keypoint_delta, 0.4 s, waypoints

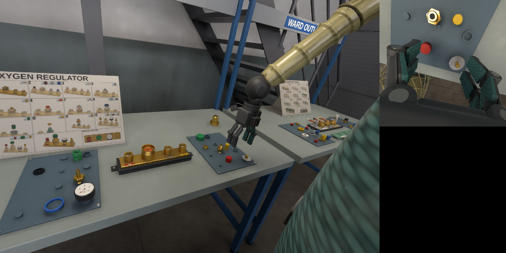R 267 354 631, -2 100 -1, 89 2 46, 80. Camera 1334, 6 45 89, 99 -14 0

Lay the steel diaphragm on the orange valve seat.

R543518511504501501504498501
